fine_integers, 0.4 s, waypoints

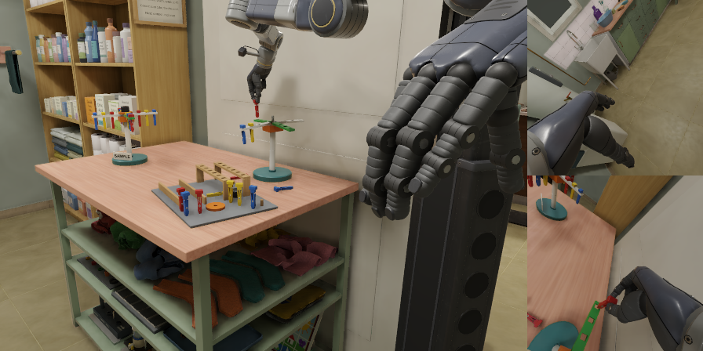R 110 -819 1078, -5 5 -100, 22 -97 -6, 2, tips 15 35 125, 16 59 126, 7 45 66, -10 41 59, -22 41 53. L 284 404 1130, 0 0 -100, -100 0 0, 96, tips 15 12 123, 21 -106 124, 4 -106 125, -13 -107 122, -28 -104 102. Base. Camera 486 626 1215, -26 -92 -28, -96 27 0
10990,-81912,107805,-30666,-3424,676,210,1528,3482,12471,1593,5906,12585,660,4478,6574,-1032,4125,5860,-2174,4096,5317,28414,40436,112972,22203,-22189,-13,9600,1500,1195,12310,2112,-10563,12425,399,-10617,12531,-1257,-10690,12154,-2816,-10435,10223,0,0,0

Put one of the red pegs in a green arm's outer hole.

11033,-81743,106793,-30864,-2883,797,29,1616,4250,12270,1697,5148,12365,657,4482,6569,-1056,4151,5849,-2089,4004,5377,28422,40425,112973,22204,-22189,5,9600,1500,1195,12310,2112,-10563,12425,399,-10616,12531,-1257,-10690,12154,-2816,-10434,10224,3,1,4
